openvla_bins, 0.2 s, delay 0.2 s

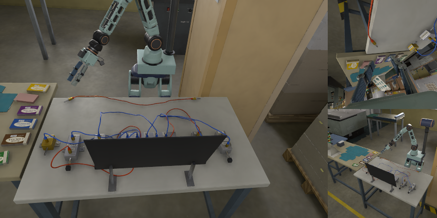R -504 -163 1206, -57 82 3, 63 46 -63, 58. Base. Camera 1809, 9 -73 -68

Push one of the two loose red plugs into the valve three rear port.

125 139 141 131 111 131 107 128 128 128
